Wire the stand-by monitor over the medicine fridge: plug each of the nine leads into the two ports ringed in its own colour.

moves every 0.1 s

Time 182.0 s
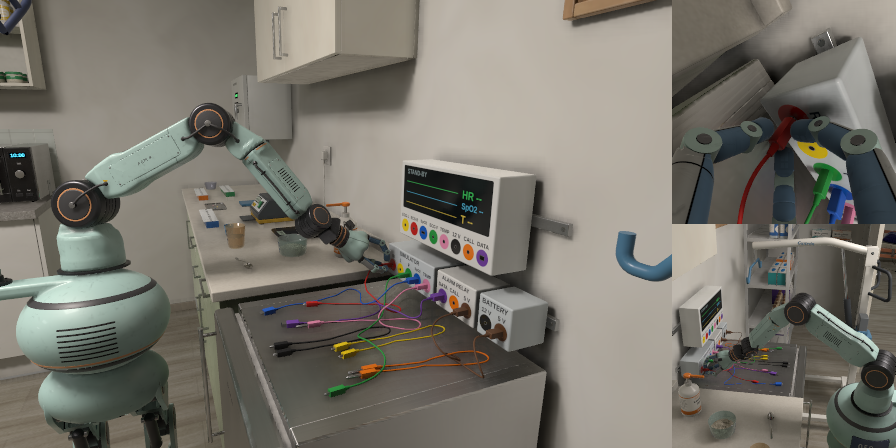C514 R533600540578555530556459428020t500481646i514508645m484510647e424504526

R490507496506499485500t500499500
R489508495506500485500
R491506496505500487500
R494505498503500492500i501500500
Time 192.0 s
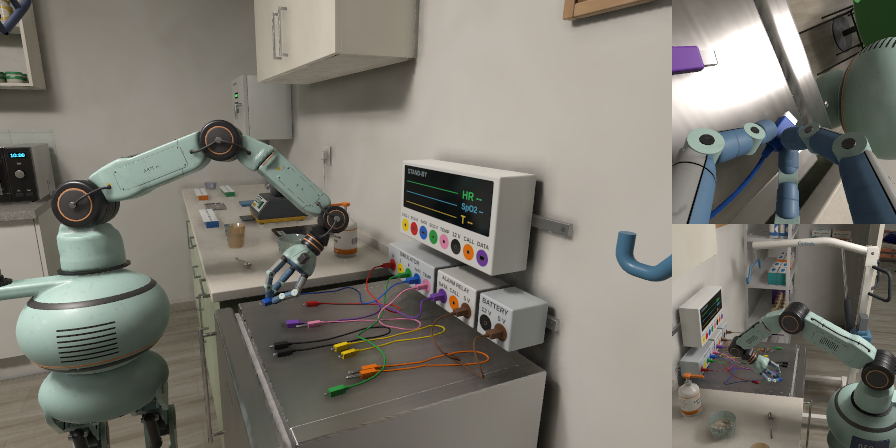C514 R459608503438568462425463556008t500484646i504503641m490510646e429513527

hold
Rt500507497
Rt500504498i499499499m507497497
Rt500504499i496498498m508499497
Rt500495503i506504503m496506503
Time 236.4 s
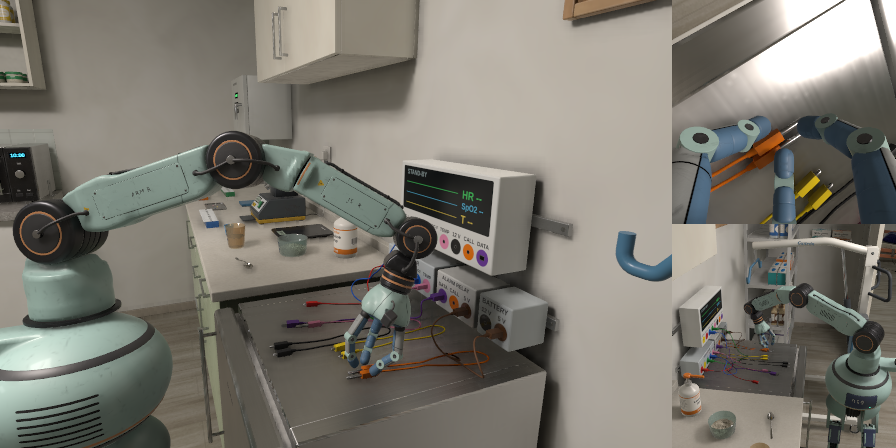C514 R513610431466593486424482563026t500479647i518511646m482510647e457518449

R490509499
R499509497501500499500
R503505494
R503502492
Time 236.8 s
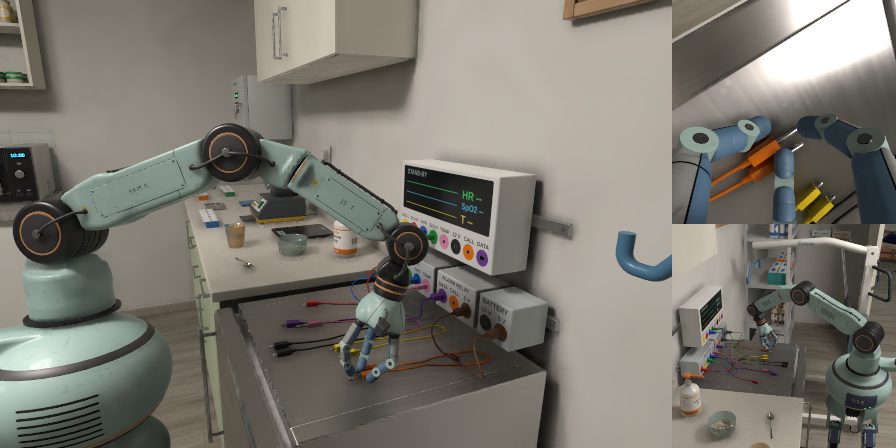C514 R512613429468594487424482562027t500479647i518511646m482510647e456515448

R503501493
R503502494
R504503494
R504503494
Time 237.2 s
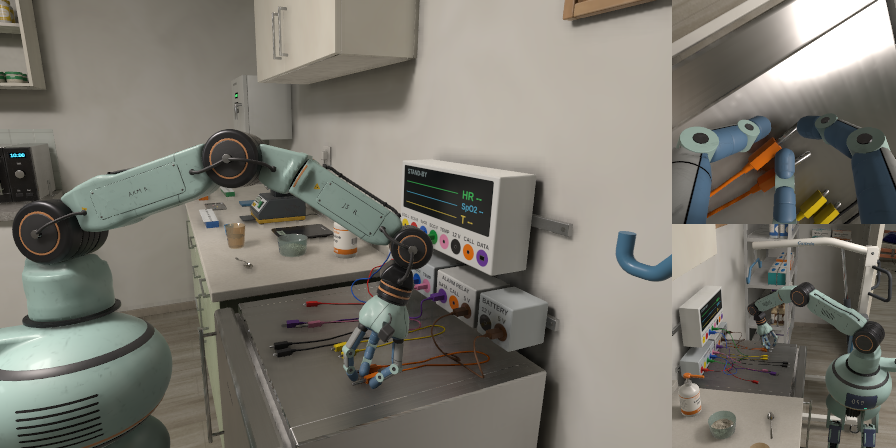C514 R514614426468594487424482562026t500479647i518511646m483511646e457517446

R504503494
Rm499499500
Rm498499500
Rm497498501
Rm497498501
hold
Rm497498501
R501502500t500506500i496498500
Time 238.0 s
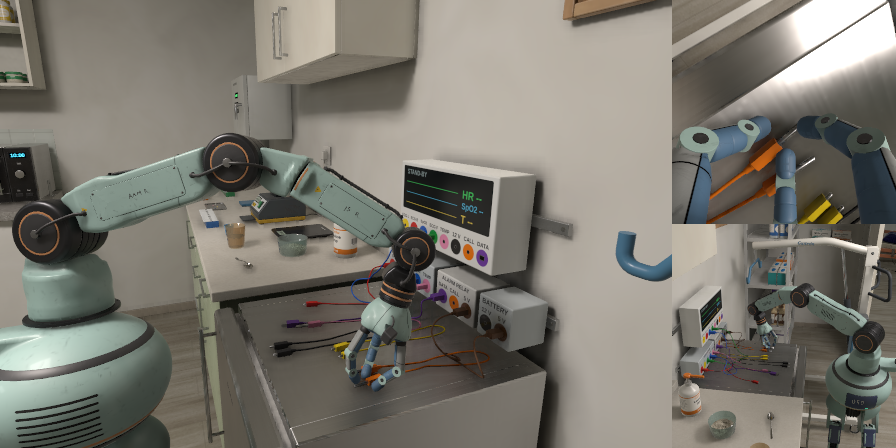C514 R514614425468594487424482562026t500479647i518511646m483511646e457519445

R503502500498498504500m498499501
R504503501496497508500i496498500
R505504503495497509500t500505499i496497500
R505502503496497509500t500504500i496497500
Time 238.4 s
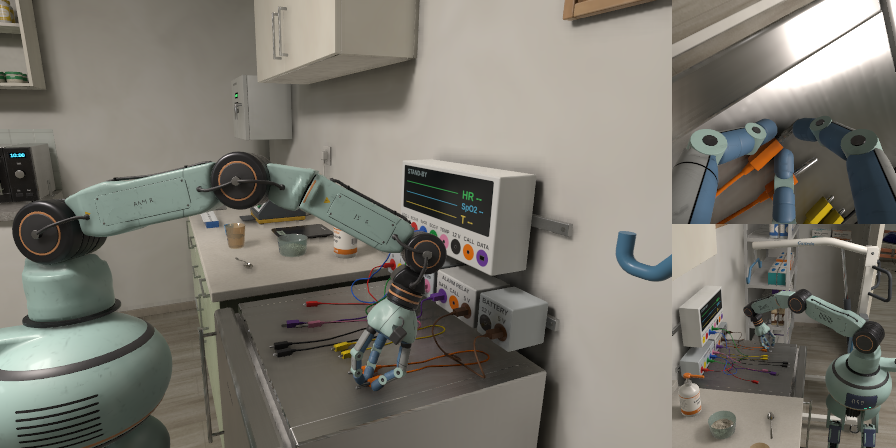C514 R516615425460590482423478560020t500485647i514508647m481511647e460528446

Ri496498500
R500501500499500502500t500503499i496498498m506497498
R499500500t500506497i492496496m511494496
R499500500t500507496i491495495m513493495
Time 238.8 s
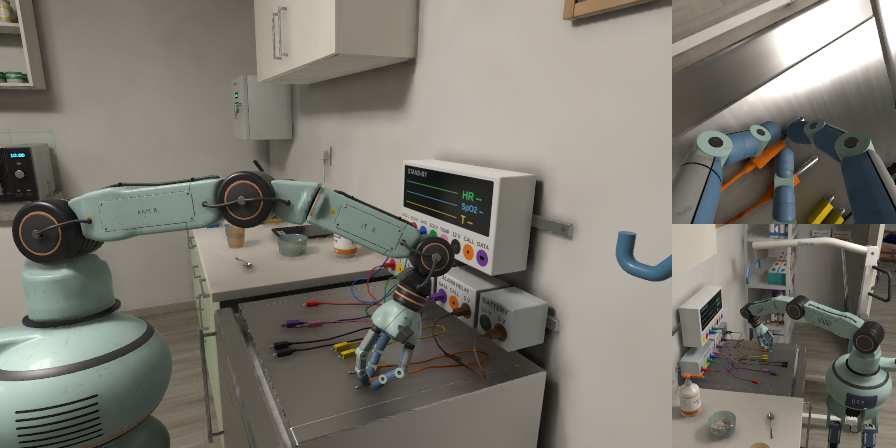C514 R516615425456587480424476560011t500489646i509505645m484509646e462535446

R491499497t500507497i493496496m510494496
R482497494m507494496
R476497492m506493496
R474499492
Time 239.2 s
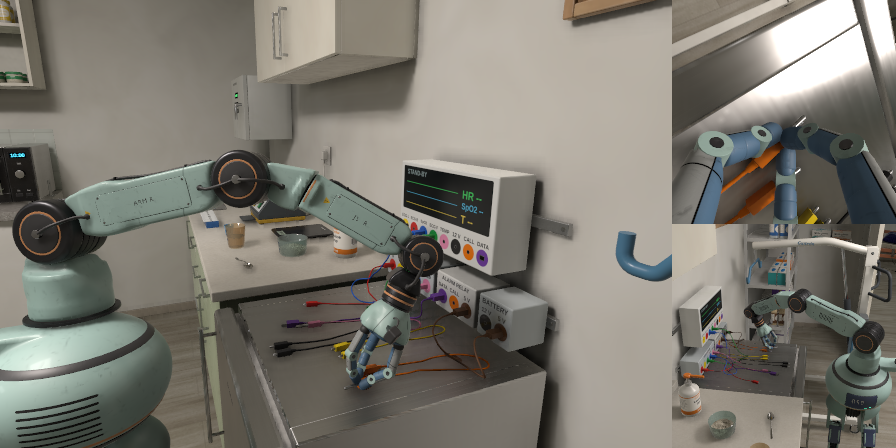C514 R511614424456587480424476560005t500490646i504503642m487510646e459524446

R475500492m506492496
R476500492
R479501493
R484501495t500505497i499499499m505495497
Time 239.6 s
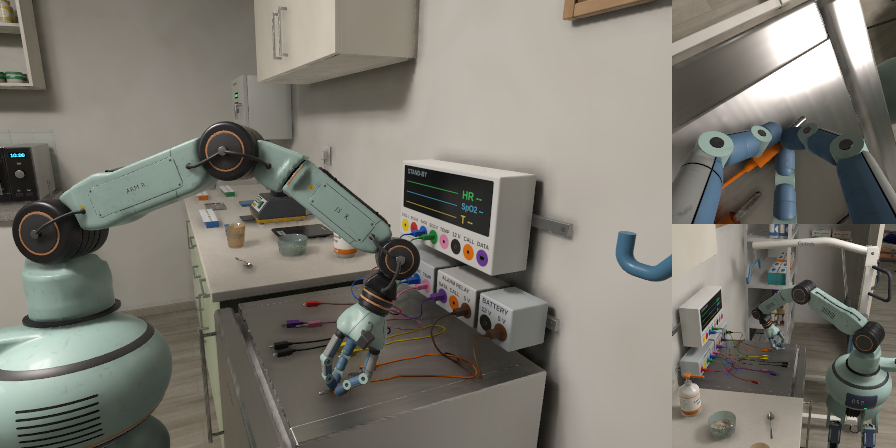C514 R500615420456587480424476560005t500490646i504503642m486509646e455513446

R491500497t500502499i499500500m502498499
Rt500499500i501501500m499501500
R499499499t500497500i503502500m497502500
R499498499t500495500i505503500m496502500
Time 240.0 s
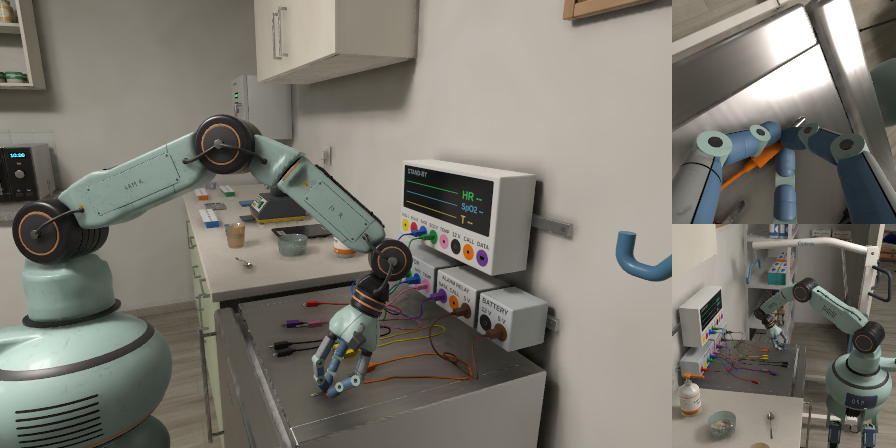C514 R496615419456587480424476560008t500488646i505503642m485510646e454511445

R500492500499500501500t500490500i510505502m494503500
R503488500498500504500t500492500i510505503m497501500
R510489499496500510500i509504503m500499500
R514494499493500516500
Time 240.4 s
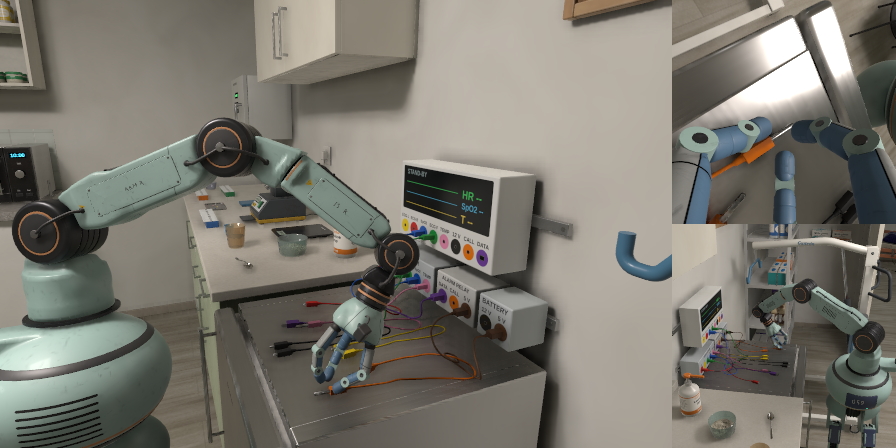C514 R498610419450584477426472561024t500479646i515509645m481512646e456515446

R515498499492500518500t500500501i503502502
R512499500493500515500
R506499500495500509500i501501501
R501500500
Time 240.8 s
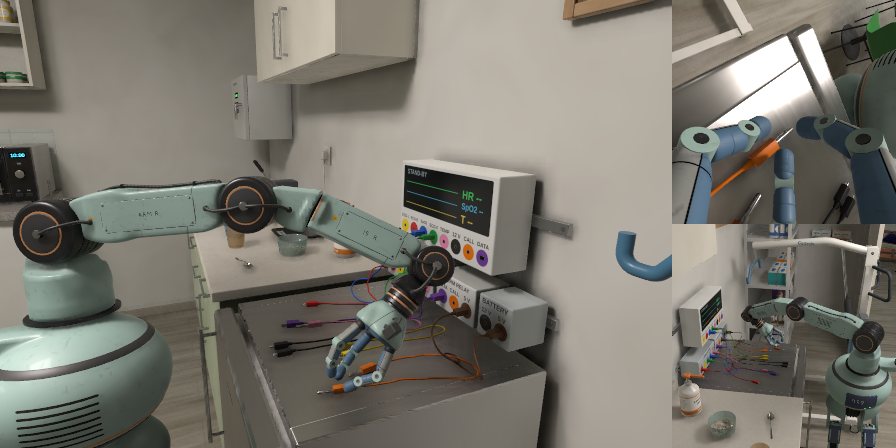C514 R503609418434569469432464564026t500479647i518510647m482511646e462538446

hold
hold
hold
R500502503502504495500t500501499i499500500
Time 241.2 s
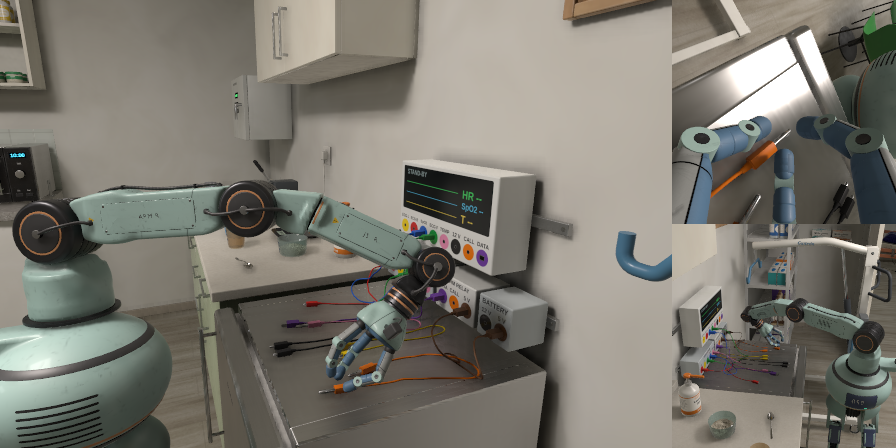C514 R503609418434569470432464564026t500479647i518510647m482510646e462539446

R501504506504508489500t500502499
R501505508505511486500t500505498i495497498m504498498
R501507508505511487500t500499500i500499500m499500500
R500510505504507492500t500502499i496497498m503498499
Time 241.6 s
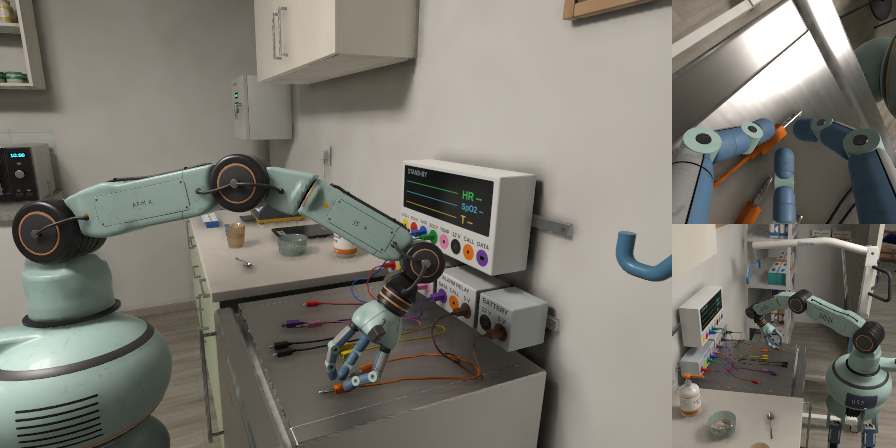C514 R503612422445582484437471572021t500481646i515509646m483510645e460527444

R500512501t500502501i498499501m501499501
R501509500i497499501m506496501
R502504500500500499500t500503501i498499501m502499501
Rt500504500i497498500m503498500
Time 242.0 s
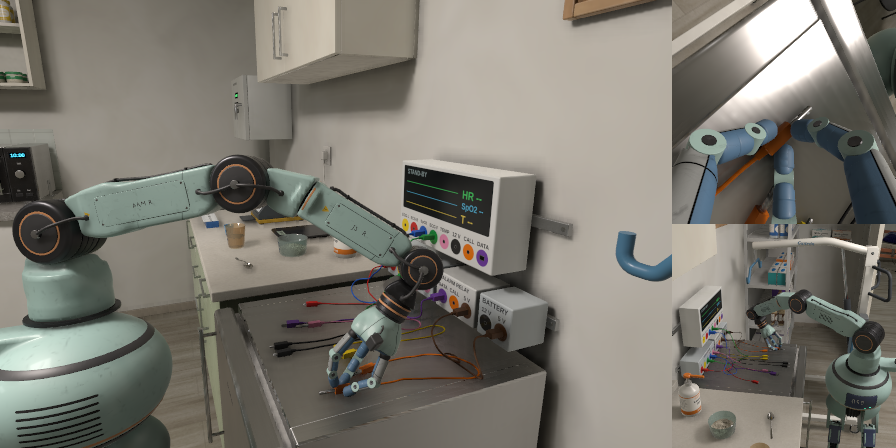C514 R504615422446583485437472572015t500485646i513508647m486508647e460528444

R500500500500499500500t500501500i498499499
R496500499500494502500t500503498i495497497m506496497
R490499498499490503500t500506496i492495495m510494494
R487499497499492502500t500503498i496498498m506496497
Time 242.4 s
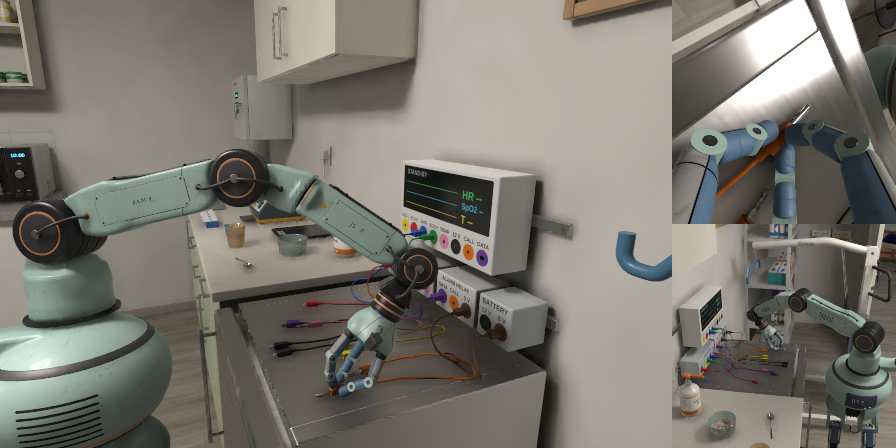C514 R501615421445581479431471566008t500486645i507504643m489508646e459525445

R488500496499496501500t500502499i499500500m503498499
R492500497t500500501i502501501m500499500
R497499499t500499500i504502501m498500500
R498499499t500497500i505503501m496501500
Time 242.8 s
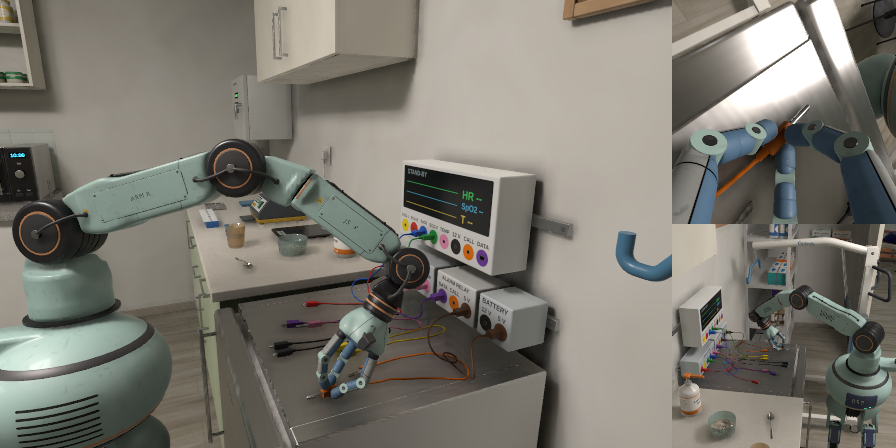C514 R498615420445581478430471565012t500485646i509505644m487508646e458521446

R499498499500500501500t500496500i505503501
R502499501498500505500t500497500m497501500
R504500502496500510500t500498500i504502501m498501500
R505500502495500513500t500499500i504502501
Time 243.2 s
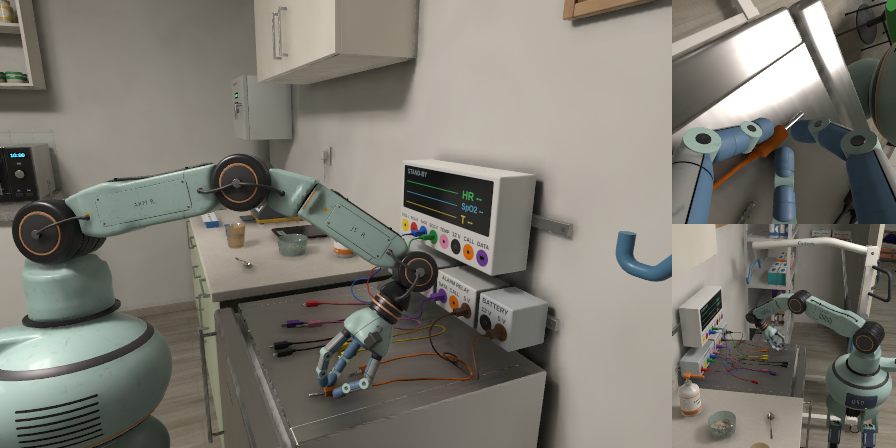C514 R499614420438574475433466566020t500481646i514508645m484510646e460527446

R504500502495500512500
R502500502497500508500i503501501
Ri502501501
hold
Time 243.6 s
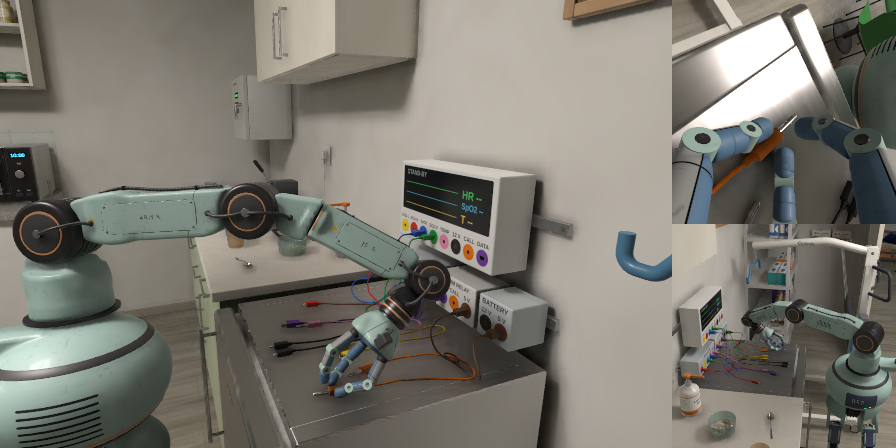C514 R499614421431567472436462567023t500481646i517509646m483510646e462540447

Rt500499500
hold
hold
hold
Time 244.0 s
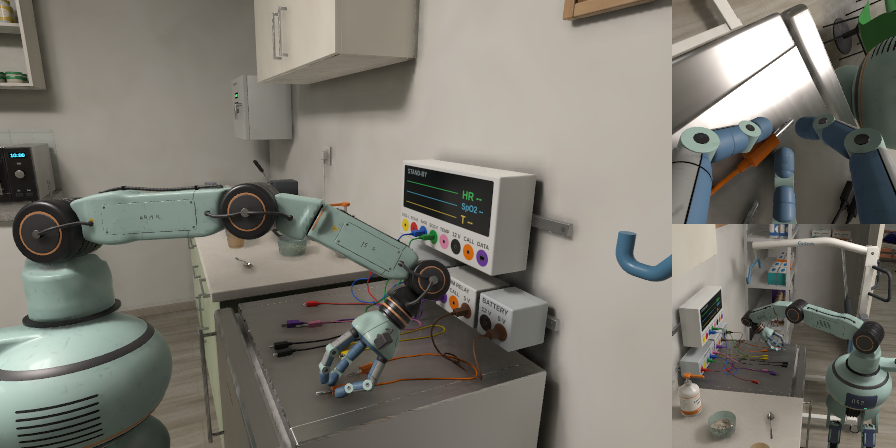C514 R499614421431567472436462567023t500480646i517510647m483510646e462540447

hold
hold
hold
R503501499501505496500
R507502498502509493500
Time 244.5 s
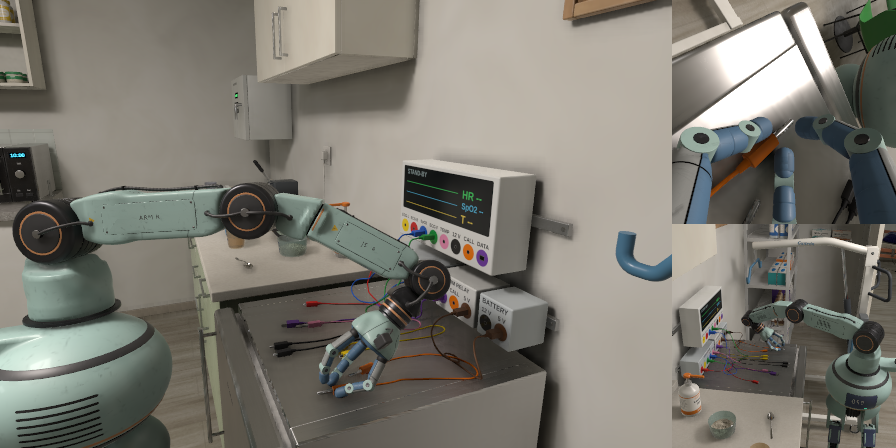C514 R500614421432568474437463569024t500480646i517510647m483510646e462540446

R509501499502507495500
R510501501501504498500
R510501502
R508501502
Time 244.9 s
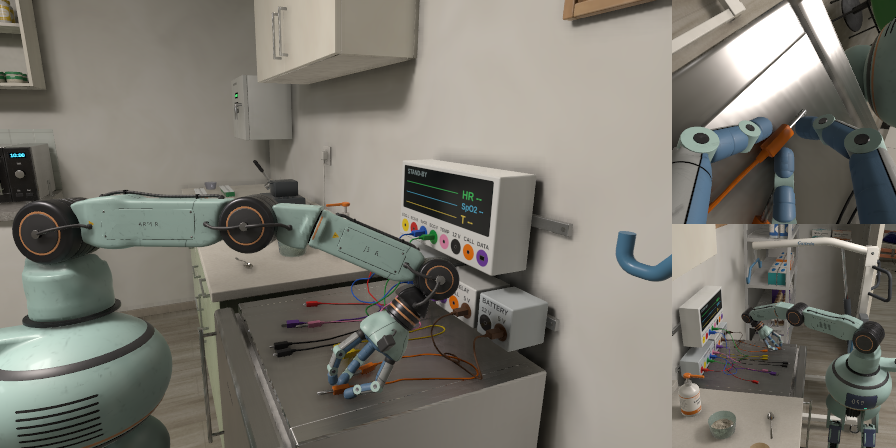C514 R504615421433572481441465573024t500480646i517510647m483510646e463547443

R502500502
R498500501
R497500500
hold
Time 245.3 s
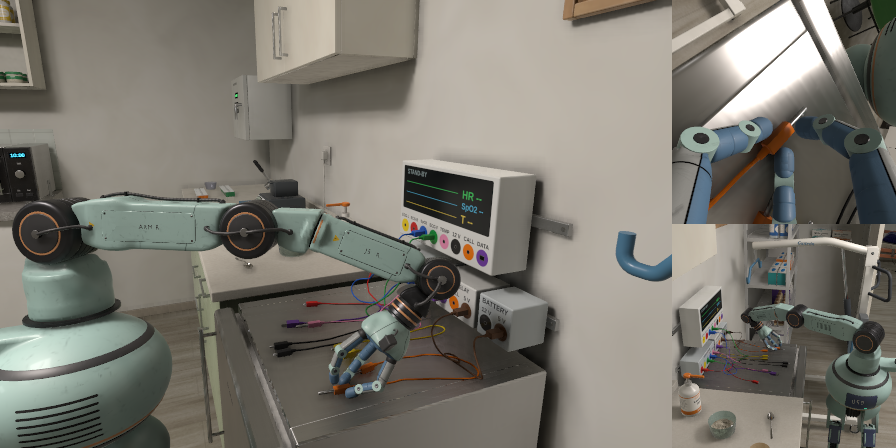C514 R504615422433572481441465573023t500480646i517510647m483510646e463548443

hold
hold
R502500500500500499500
R503501501500501498500t500504500i496498500m503498500
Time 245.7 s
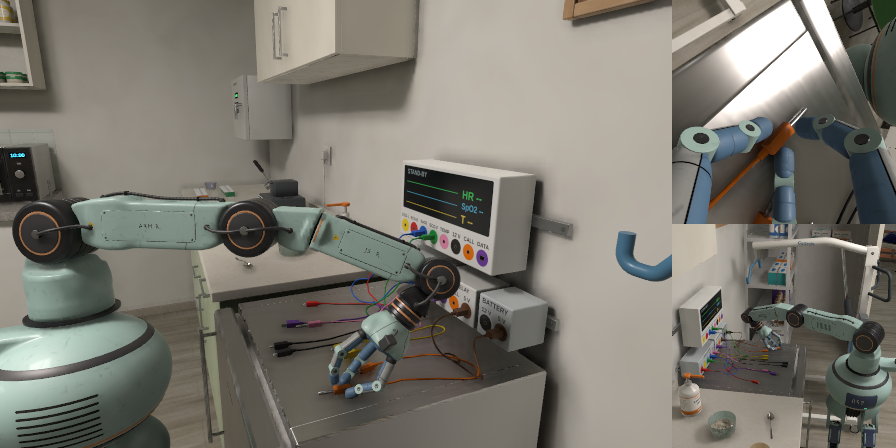C514 R504615422434572481441465573023t500480646i517510647m483510646e463548443

R503502501
R502502501i496498500m503498500
Rt500504500i495497500m504498500
Rt500503501m504498500
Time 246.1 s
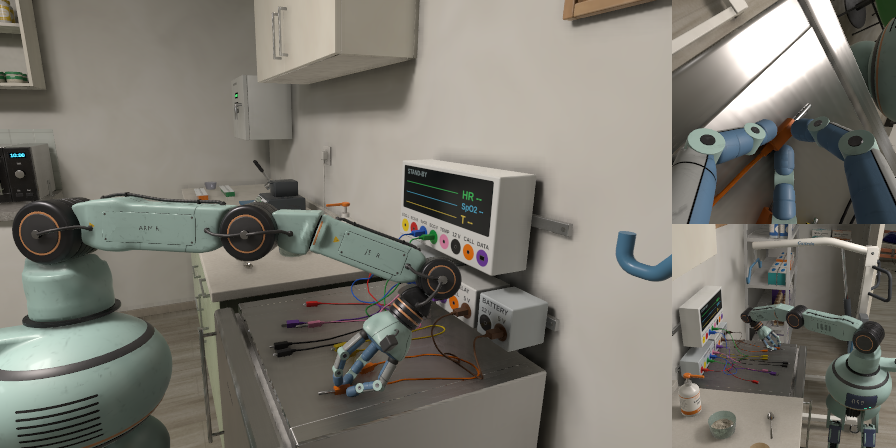C514 R505615422434573481441466573015t500485646i513508647m486508646e463549443

Rt500499501i499500500m500499500
R500499500t500502498i496498497m504496497
R501494500500500499500t500505496i492495494m509493494
R503487501501500498500t500509495i490494493m512493493
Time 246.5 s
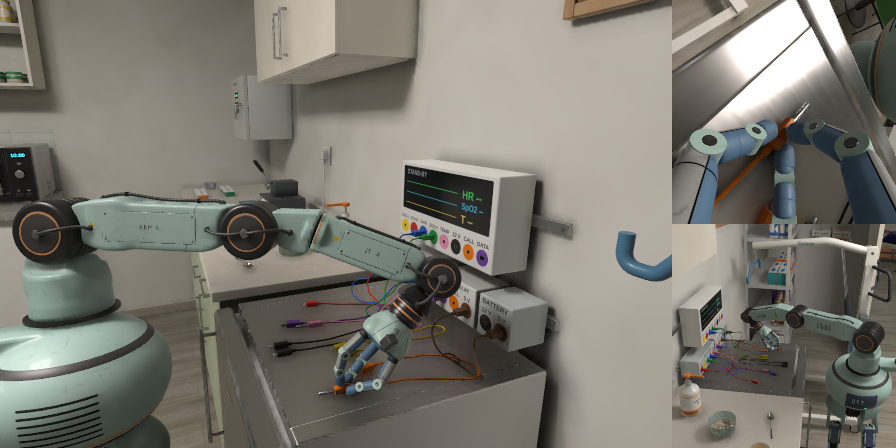C514 R506614422435574481441466573010t500486646i508505644m488508646e463548443

R503482501501500498500t500505498i496497498m506495497
R502483501501500498500t500504499i501501501m504495498
R502490501t500505498i501501501m505494496
R501497500m505493496
